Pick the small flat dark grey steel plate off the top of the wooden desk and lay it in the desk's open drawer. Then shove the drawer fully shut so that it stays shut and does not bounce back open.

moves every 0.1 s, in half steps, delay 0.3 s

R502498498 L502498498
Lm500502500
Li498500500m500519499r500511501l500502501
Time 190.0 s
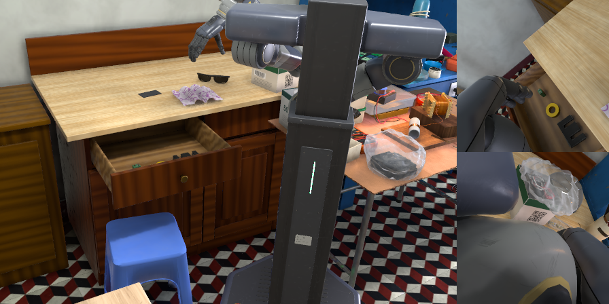C529 R581654679494600503486496599096t515488623i521606624m504606625r487607622l472604602e568653598 L489637672503600508591494542096t515512623i521394624m504394625r487393622l472396602e567634658

Li496500500m500544485r500542494l502524507
Li495500500m502554462r502563467l506554496
Lm502539457r503549448l507560468
Li498500500m502516471l504536455
Ll501509466
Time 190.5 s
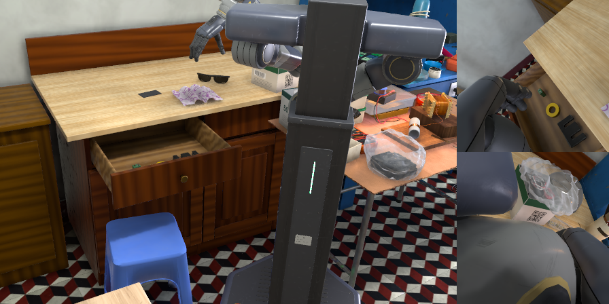C529 R581654679494600503486496599096t515488623i521606624m504606625r487607622l472604602e568653598 L489637672503600508591494542085t515512623i518394624m504430616r487425619l473413608e567634658

Lm500501494l500499488
Lt500499500i500501500m500500495r500499495l501499494
L496504500502504500500t500491502i500509502e502492500
L488510507504508500500t500486501i500512501e506490500
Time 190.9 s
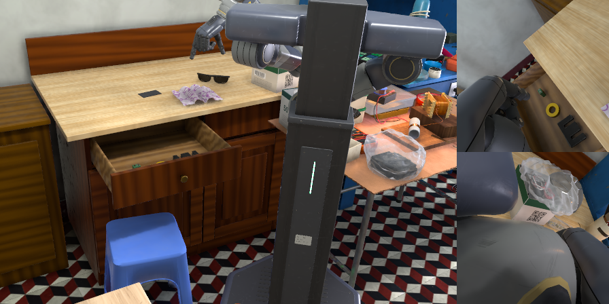C529 R581654679494600503486496599096t515488623i521606624m504606625r487607622l472604602e568653598 L489637672503600508591494542071t515512623i515395624m506457579r490461571l478462565e567634658

L479520515508514497500t500486499i500515496
L469528522512520497500t500489494i500512491
L460534527514526497500t500490488i500512484
L454540531514530497500t500490485i499504492
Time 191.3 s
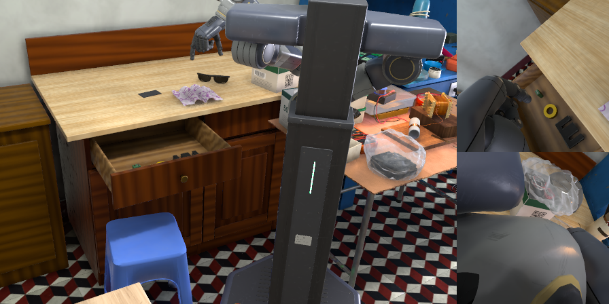C529 R581654679494600503486496599096t515488623i521606624m504606625r487607622l472604602e568653598 L487638673504600509592493539059t515504625i515403625m506457574r490460566l479461560e568633658

L452542535516532497500t500495491i500503493
L452542535518532497500t499499498i500502498
L452544535518532497500t500497501i501505497m500500499r500500499l500500499
L450544535516532497500t500499499i500501500m501500500r499500500l499500500
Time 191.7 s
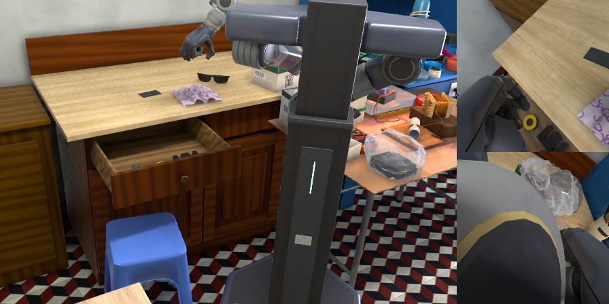C529 R581654679494600503486496599096t515488623i521606624m504606625r487607622l472604602e568653598 L478647681510598518598487516033t516486611i515419611m506457574r490460566l479461560e562634661

L450544537516532497500t500496498i500502500m500500499r500500499l500500499e449498523
L450544537516532497500t500495498i500504499m500500497r500500497l501500497e445498524
L450544537516532499500
L448546538516532499500t500503499i499496500m500500502r500500502l500500502
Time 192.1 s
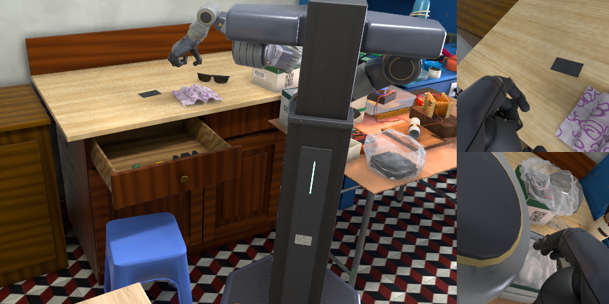C529 R581654679494600503486496599096t515488623i521606624m504606625r487607622l472604602e568653598 L467657689519595526598483490029t515484610i516423609m507457574r490460566l478461559e552634667

L449546540514534499500i499495500r500500502l500500502
L449548540514534501500r500500502l500500502
L449548542514534503500i500499500
R502500498 L449548542512534505500
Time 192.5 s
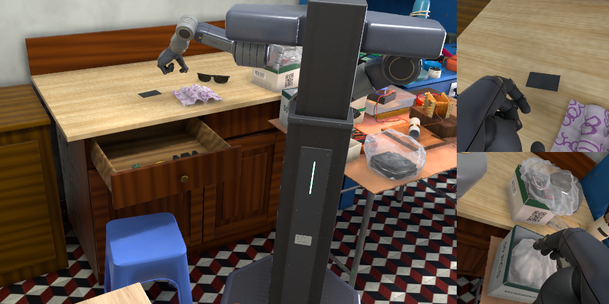C529 R581654679494600503486496599096t515488623i521606624m504606625r487607622l472604602e568653598 L456668699528591531592483464027t515482608i516423608m506457573r490460565l479461558e537636671

L449548542513534507500
L449548542513532507500r500499500e421506491
L452544537511530507500
L460536533509526507500
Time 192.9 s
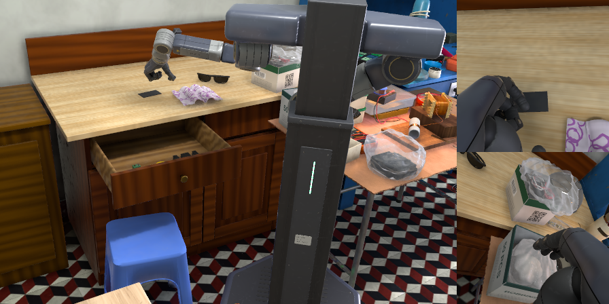C529 R581654679494600503486496599096t515488623i521606624m504606625r487607622l472604602e568653598 L444679708535589531579490440031t515485608i516421608m506457574r490460566l479461559e520639670

L470528526506520506500
L481520517504514504500
L491510509502508504500
L498504502
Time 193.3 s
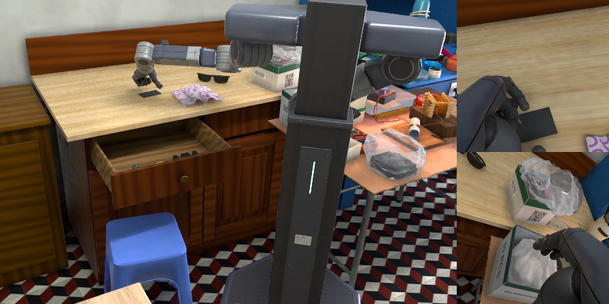C529 R581654679494600503486496599096t515488623i521606624m504606625r487607622l472604602e568653598 L434688717537588529565498424031t515485608i516421608m506456574r490460566l479461559e504640667

hold
L502498498
hold
hold
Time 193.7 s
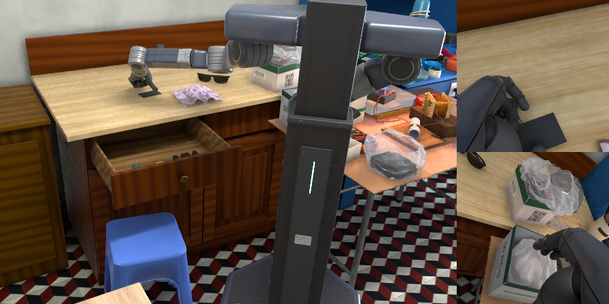C529 R581654679494600503486496599096t515488623i521606624m504606625r487607622l472604602e568653598 L432690719537588528561500421031t515485608i516421608m506456574r490460566l479461559e501640666

hold
L502494496
hold
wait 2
L502504498
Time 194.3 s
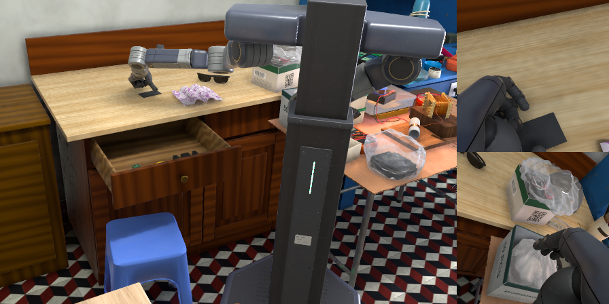C529 R581654679494600503486496599096t515488623i521606624m504606625r487607622l472604602e568653598 L432690719537588529561500421031t515485608i516421608m506456574r490460566l479461559e501640666

L500514498
L498516496502500500500
L498510498
L498506498
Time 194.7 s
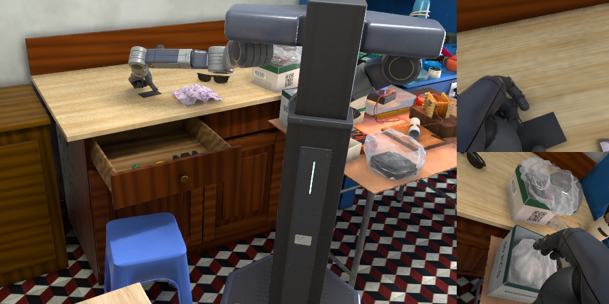C529 R581654679494600503486496599096t515488623i521606624m504606625r487607622l472604602e568653598 L432691719537588528561500421031t515485608i516421608m506456574r490460566l479461559e501640666

L500506498
L502504498
L502502498
L502502498
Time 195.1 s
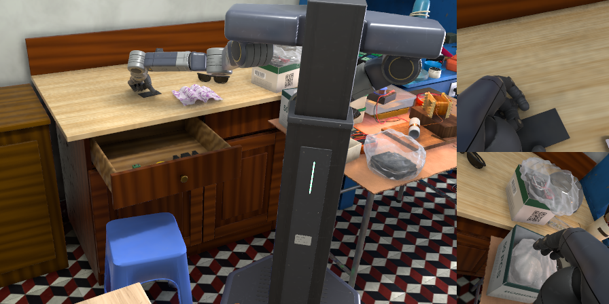C529 R581654679494600503486496599096t515488623i521606624m504606625r487607622l472604602e568653598 L431694719537588529561500421031t515485608i516421608m506456574r490460566l479461559e500642665

hold
hold
L502498498
L502502498
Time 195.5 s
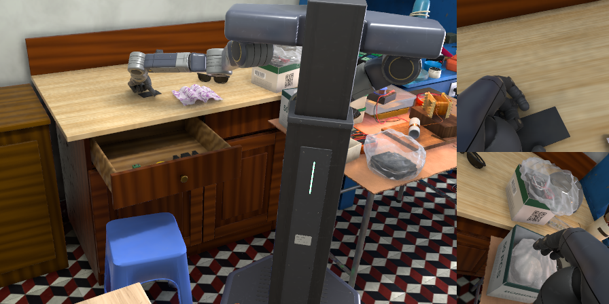C529 R581654679494600503486496599096t515488623i521606624m504606625r487607622l472604602e568653598 L431695719537588529561500421031t515485608i516421608m506456574r490460566l479461559e500642665

L502506498
L502504498
L502500498
hold
hold
